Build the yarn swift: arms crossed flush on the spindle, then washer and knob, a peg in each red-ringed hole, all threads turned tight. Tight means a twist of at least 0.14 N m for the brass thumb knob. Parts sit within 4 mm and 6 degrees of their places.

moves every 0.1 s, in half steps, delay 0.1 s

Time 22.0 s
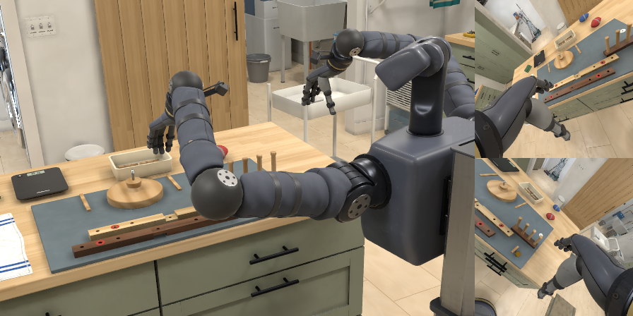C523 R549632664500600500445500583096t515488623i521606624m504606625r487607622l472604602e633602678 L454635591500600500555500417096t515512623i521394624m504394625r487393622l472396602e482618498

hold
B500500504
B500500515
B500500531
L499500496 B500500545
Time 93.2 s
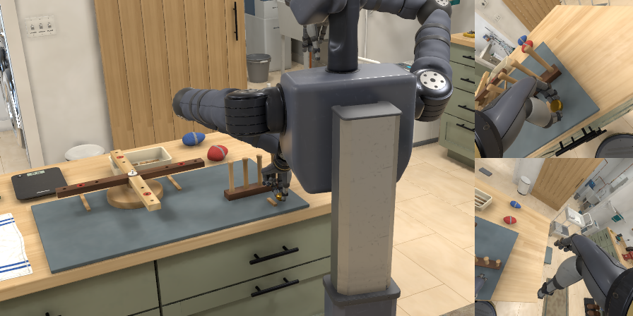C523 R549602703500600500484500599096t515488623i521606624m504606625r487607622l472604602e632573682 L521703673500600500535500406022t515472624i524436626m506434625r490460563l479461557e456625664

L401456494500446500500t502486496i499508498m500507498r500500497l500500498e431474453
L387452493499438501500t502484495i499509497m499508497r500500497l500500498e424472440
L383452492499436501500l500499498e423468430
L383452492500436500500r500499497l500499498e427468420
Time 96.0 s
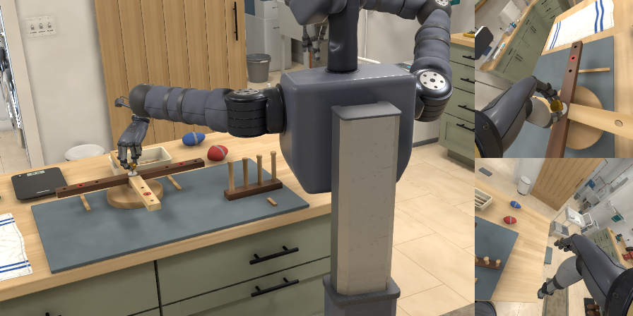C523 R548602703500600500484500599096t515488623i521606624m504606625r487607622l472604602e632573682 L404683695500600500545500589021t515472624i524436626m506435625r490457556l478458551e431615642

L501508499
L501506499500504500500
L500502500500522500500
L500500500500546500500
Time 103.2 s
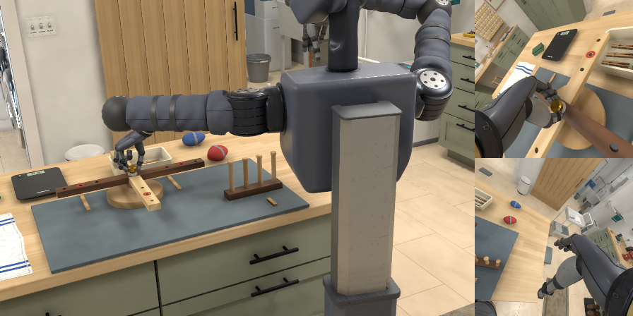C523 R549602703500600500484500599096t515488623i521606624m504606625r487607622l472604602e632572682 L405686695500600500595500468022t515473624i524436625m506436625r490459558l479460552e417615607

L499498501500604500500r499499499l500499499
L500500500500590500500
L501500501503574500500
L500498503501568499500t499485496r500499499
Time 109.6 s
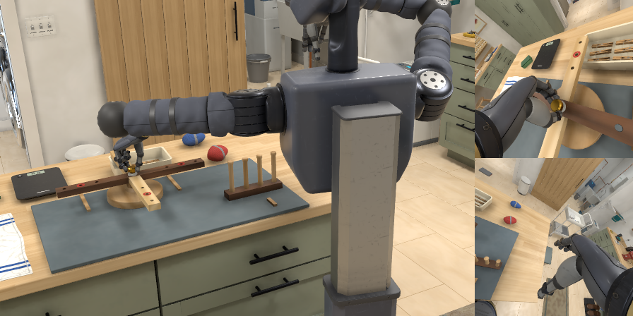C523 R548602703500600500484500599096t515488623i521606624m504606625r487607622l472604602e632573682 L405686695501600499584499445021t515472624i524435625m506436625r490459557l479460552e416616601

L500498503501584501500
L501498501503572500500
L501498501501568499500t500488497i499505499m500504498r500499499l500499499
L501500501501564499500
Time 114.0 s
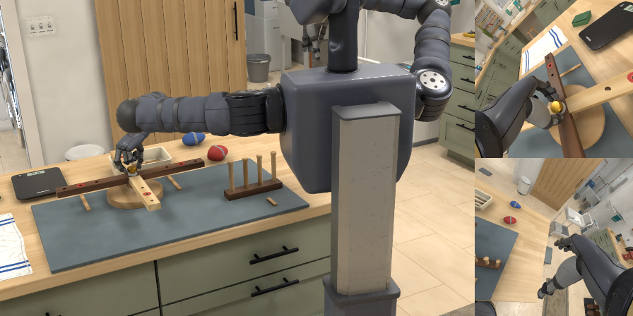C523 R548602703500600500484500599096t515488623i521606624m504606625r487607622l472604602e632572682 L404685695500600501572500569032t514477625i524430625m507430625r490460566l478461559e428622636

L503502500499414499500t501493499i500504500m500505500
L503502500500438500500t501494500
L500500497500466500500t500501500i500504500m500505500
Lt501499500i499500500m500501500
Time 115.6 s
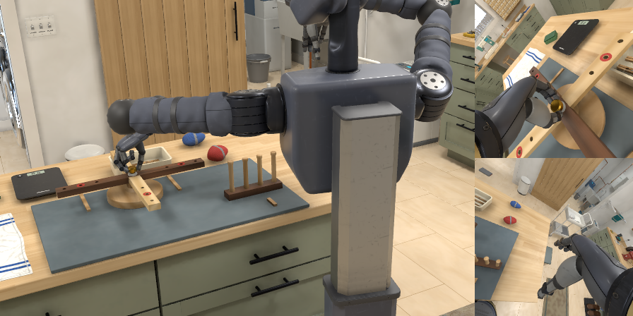C523 R549602703500600500484500599096t515488623i521606624m504606625r487607622l472604602e632573682 L405686695501600500600499503022t515472624i523435625m506436625r490460558l478459553e419619617

L499500501500608500500
L499498501500606500500r499499499l500500499
L500498503503592500500
L500500503503576500500
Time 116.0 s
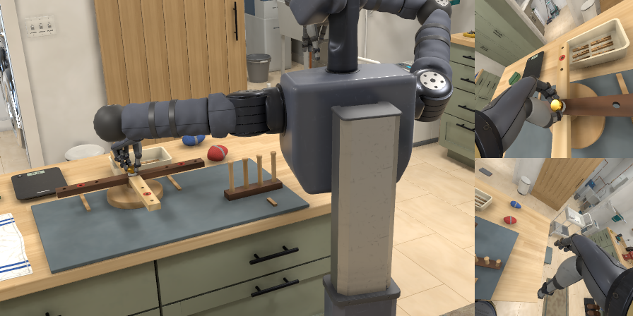C523 R548602703500600500484500599096t515488623i521606624m504606625r487607622l472604602e632573682 L405686694500600499571499429022t515472624i523434625m506435625r490459557l478458552e416616600

L500500503501570499500r500498499
L500500503501566499500
L500500503501562501500
L501500501501562501500
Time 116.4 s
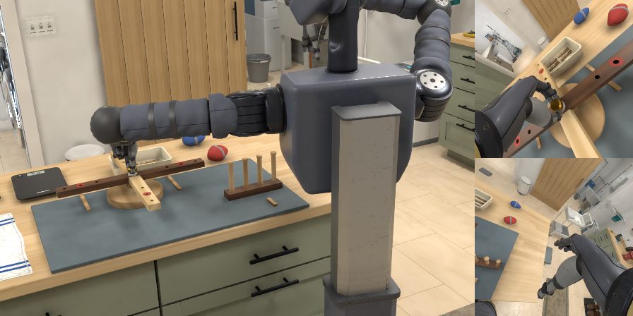C523 R548602703500600500484500599096t515488623i521606624m504606625r487607622l472604602e632573682 L405686695500600499523499403022t515472624i523435625m506435625r490457556l478458551e416615595

L501500501500564500500
L501500501500566500500e500504534
L501498501500570500500
L503498503501578499500
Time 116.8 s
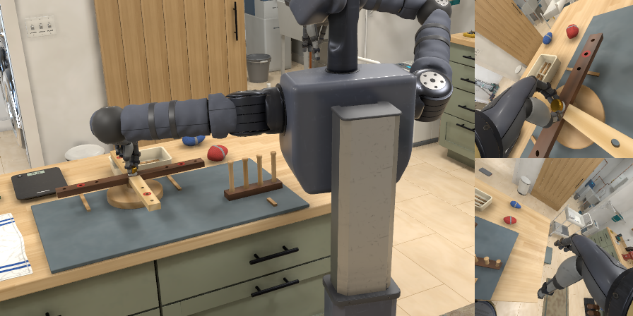C523 R548602703500600500484500599096t515488623i521606624m504606625r487607622l472604602e632573682 L404686695500600499476499403022t515472624i523435625m506435625r490457555l478458551e416616599

L503500503501590499500
L504500501500596500500
L504500501500580500500
L504498501500556500500t499490497i500505499m500504499
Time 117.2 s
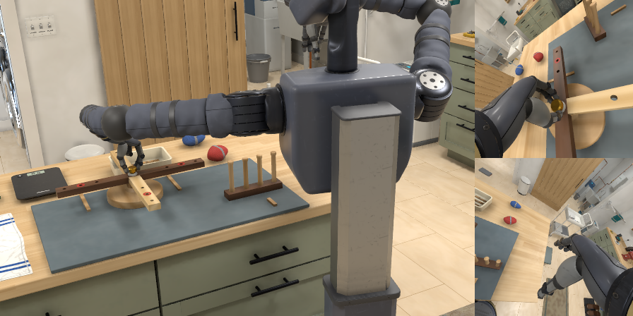C523 R548602703500600500484500599096t515488623i521606624m504606625r487607622l472604602e632573682 L404686695500600500422500438022t515472624i523435625m506436625r490457555l478458551e419621615

L504498499499528501500t500497500i500501500m500501500
L504496499t500501500i500499500m500499500
Lt500502500i500497500m500497500
Lt500502500i500496500m500496500
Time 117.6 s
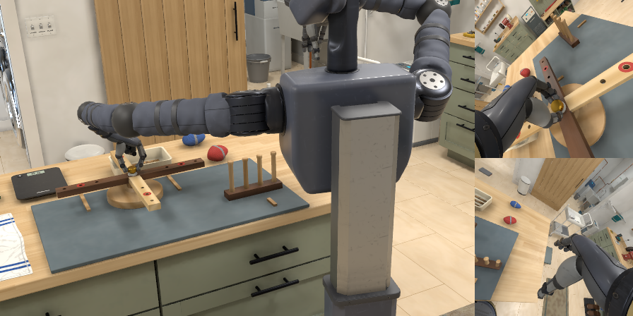C523 R548602703500600500484500599096t515488623i521606624m504606625r487607622l472604602e632573682 L405686695500600500408500460025t515474625i523434625m506435625r490457555l478458551e422622624

hold
Li500499500
L500500500500494500500t500501499
L500500500500474500500
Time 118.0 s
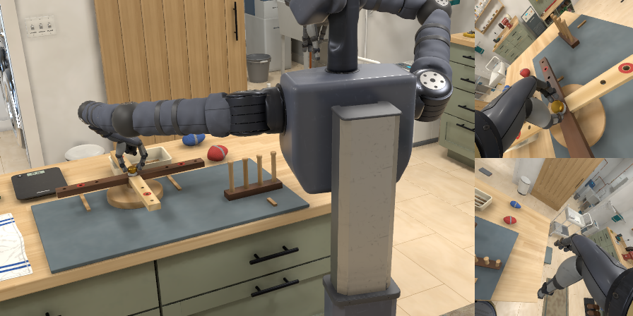C523 R549602703500600500484500599096t515488623i521606624m504606625r487607622l472604602e632573682 L405685695500600500408500460031t515477625i524431625m506431625r490457555l478458551e422622624

L499500499500448500500t500500499
L499500499500420500500
L499498499501406499500m500499500r500502502l500501502
L500498497503412500500i500499500r500501504l500501503
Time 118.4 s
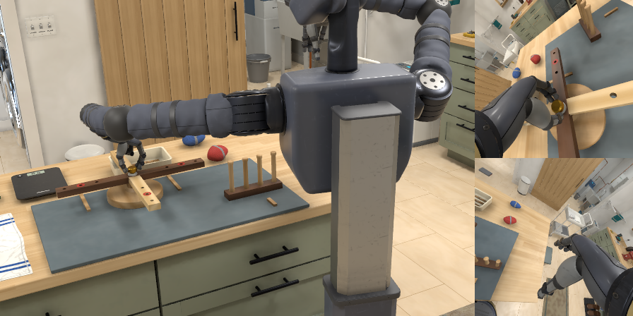C523 R548602703500600500484500599096t515488623i521606624m504606625r487607622l472604602e632573682 L405686695500600499437499422031t515477624i524431625m506431625r490457556l478458551e417620606

L501500499501422501500r500502507l501503504
L501500501500428500500m500499500l501501505
L500500503501434499500r500501503
L500500500501438499500r500500502l501500503
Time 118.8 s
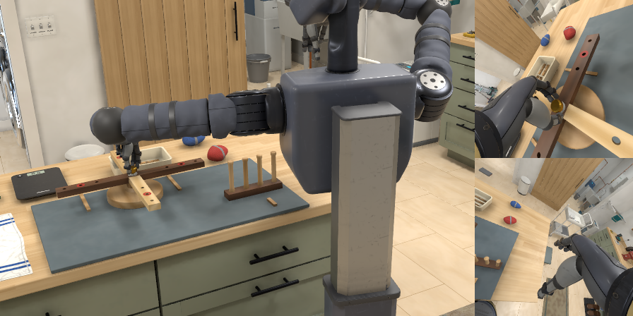C523 R549602703500600500484500599096t515488623i521606624m504606625r487607622l472604602e632573682 L405686695500600499491499400032t515477624i524430625m506430625r490459562l478461556e416616596

L501500499500438500500r500500502l500500502
L500500500500438500500l500500502
L500498500500434500500r500500502l500500502
L499500501500432500500
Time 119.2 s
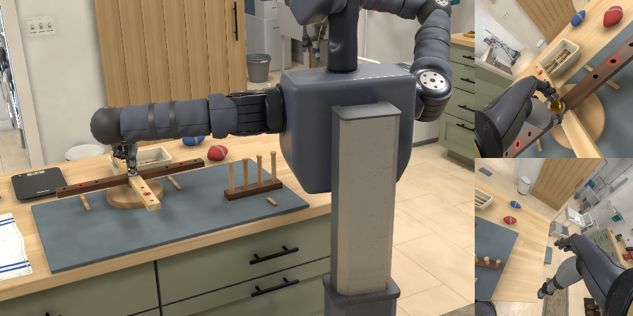C523 R548602703500600500484500599096t515488623i521606624m504606625r487607622l472604602e632573682 L405686695500600500531500405032t515477624i524430625m506430625r490459564l478461558e416616595

L499500501500424500500r500501501e500500531
L499500501500410500500r500501501
L499498501501400501500
L500500500500396500500
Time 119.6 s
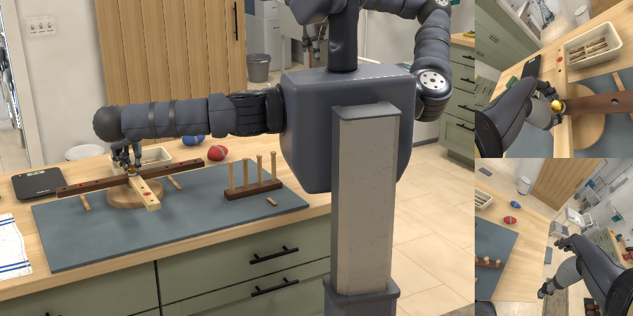C523 R548602703500600500484500599096t515488623i521606624m504606625r487607622l472604602e632573682 L405686695501600500585500447032t515477624i524430625m506430625r490460566l478461560e417617605

L500500500500392500500
L500500500497392500500e528516596
L501502499497392500500
L501500499499392499500
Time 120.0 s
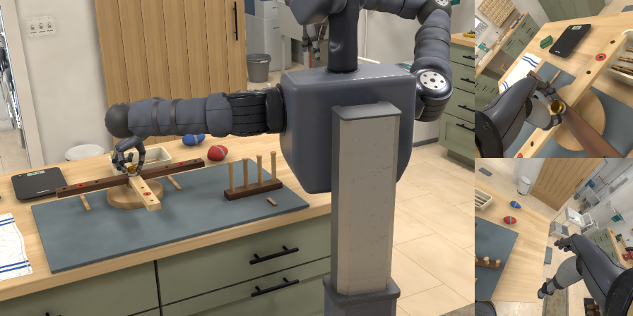C523 R549602703500600500484500599096t515488623i521606624m504606625r487607622l472604602e632573682 L404686695500600501599500515032t515477624i524430625m506430625r490460566l478461560e420620619

L501502499499392499500e543516584
L501502499499394499500
L503500500500404500500t500497500i500504500m500505500
L503500500500426500500
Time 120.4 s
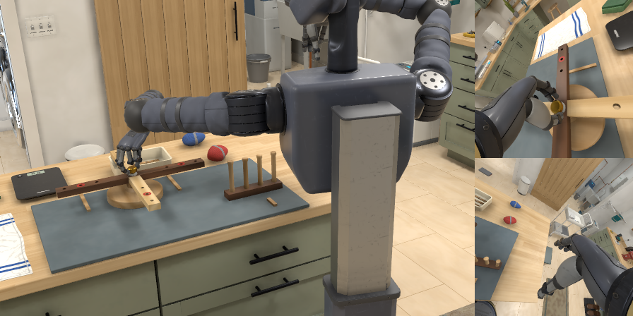C523 R549602703500600500484500599096t515488623i521606624m504606625r487607622l472604602e632573682 L404686695500600500556500583032t515477624i524430625m506430625r490460566l478461560e429624638

L501500499500452500500t500497501m500505500
L500500497500478500500t500497501i500504501m500505500
Lt500497500i500504500m500503500
Lt500501500i500505500m500500499
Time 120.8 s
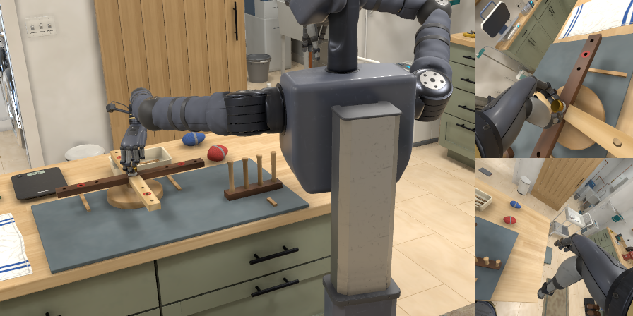C523 R549602703500600500484500599096t515488623i521606624m504606625r487607622l472604602e632573682 L405686695500600500519500598025t515475625i524435626m507435626r490460566l478461560e435626646

L500500500500512500500t500495499i500502499m500502499
L500500500500532500500t501489498i499504499m500505498r500500498l500500498e480490480
L499500501500558500500t501483496i499506498m499508498r500500497l501500497
L497500500500584500500t500487497m499507498
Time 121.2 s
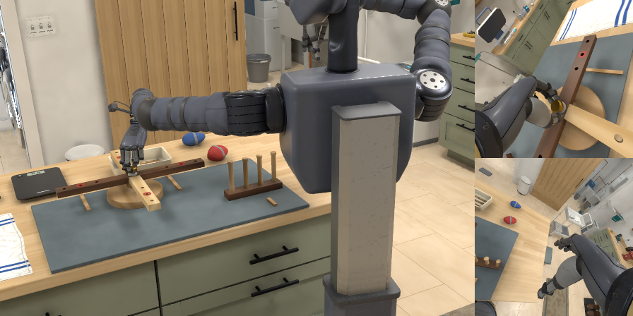C523 R548602703500600500484500599096t515488623i521606624m504606625r487607622l472604602e632573682 L405686695500600500531500595023t516474625i524436626m507435625r490460566l478461559e433625643

L499500499500600500500r500500497l501499497
L499500499500606500500t500487496m500507497r500500497
L500500500500606500500t500485496i499507498m500508497l501500498e460474419
L500500500500606500500t500483495i499507498r500500497l500500498
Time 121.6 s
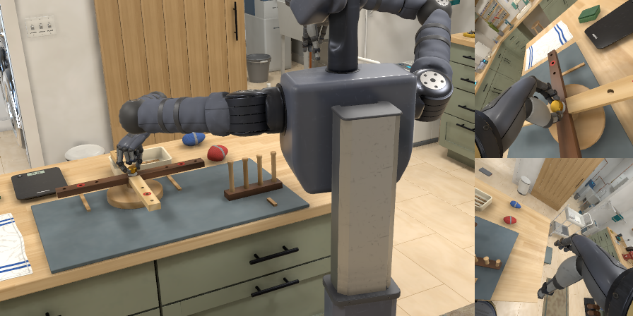C523 R549602703500600500484500599096t515488623i521606624m504606625r487607622l472604602e632573682 L404686695500600500586500551022t516473625i524437625m506436625r490460562l479460556e424622629

L500500500500606500500l500500498
L500498500500606500500i499507498r500499497l500500498
L500500500501606499500l500499498
L500500500501608499500
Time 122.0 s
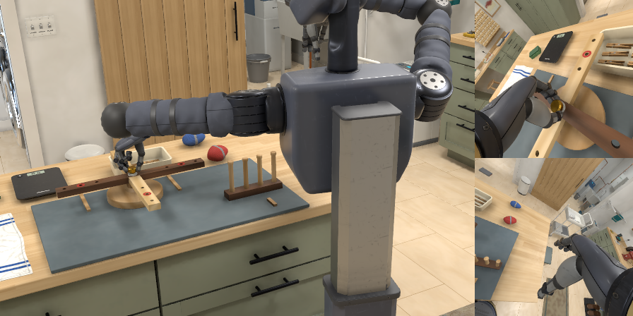C523 R549602703500600500484500599096t515488623i521606624m504606625r487607622l472604602e632573682 L405686695500600499593500462021t516473624i524437625m506436625r490460558l479460553e417617605

L500498500501600499500r500499498
L500500500501582499500
L500500500501570499500i499508498m500509497r499499499l500499499
L500500500501566499500
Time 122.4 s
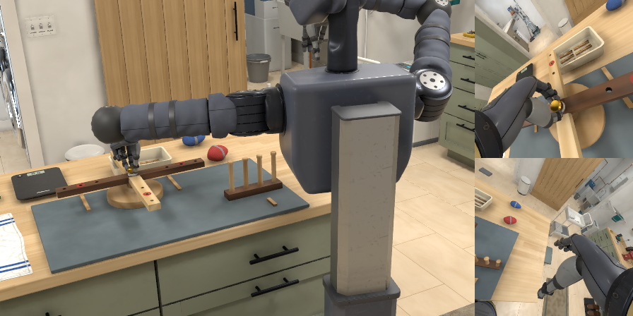C523 R548602703500600500484500599096t515488623i521606624m504606625r487607622l472604602e632573682 L405686695500600499546499411021t516472624i524436625m506436625r490459557l478459552e416615595

L500500500501562499500
L499500501500560500500r500498499
L499500501500562500500
L500500500500564500500
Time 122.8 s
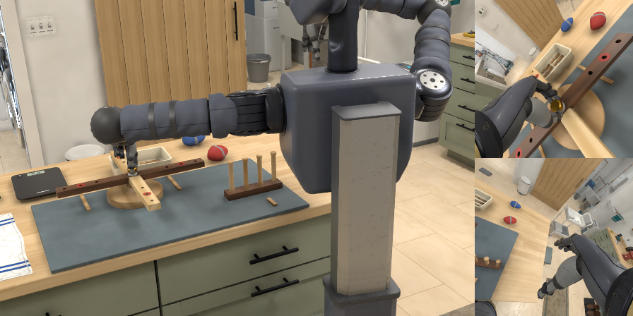C523 R548602703500600500484500599096t515488623i521606624m504606625r487607622l472604602e632573682 L405686695500600500506500400021t515472624i524437626m506436626r490458556l478458551e416616595

L500500500500568500500
L500500500500572500500
L500500500500584500500
L500500500500598500500
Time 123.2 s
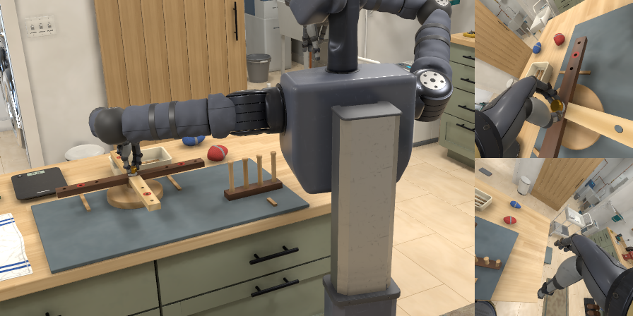C523 R549602703500600500484500599096t515488623i521606624m504606625r487607622l472604602e632573682 L405686695500600500456500410021t515472624i524437626m506436626r490457556l478458551e416619603

L501500501500588500500
L501500501500568500500t500486496m500508497
L501498501500542500500t500493499i499503499m500503499
Lt499500500i500499500m500499500
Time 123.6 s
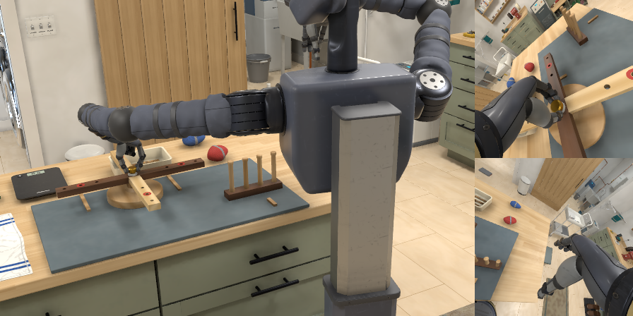C523 R548602703500600500484500599096t515488623i521606624m504606625r487607622l472604602e632573682 L405686695501600500411501454021t516473624i524437626m506436626r490457556l478458551e421624622

L500496500t500501500i500498500m500498500
Lt500502500i500496500m500496500e499490501
Lt500503500i500496500m500496500
L500500500t500503500i500494500m500495500r500501502l500501501
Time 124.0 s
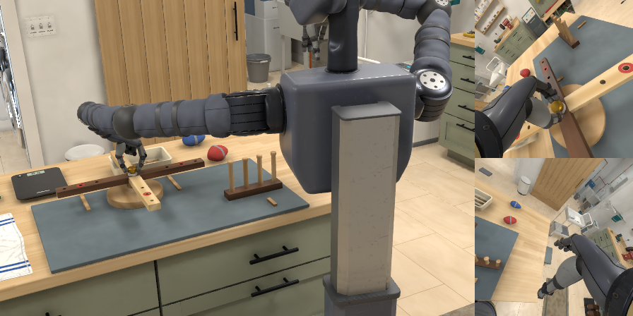C523 R548602703500600500484500599096t515488623i521606624m504606625r487607622l472604602e632573682 L405686695501600500408501460026t516475625i524435626m506434626r490457556l478458551e422623625

Lt499502500i500496500r500502506l500500503
Lt499500500r500502504l500502503
Lr500503504l501502506
L500502497r500502504
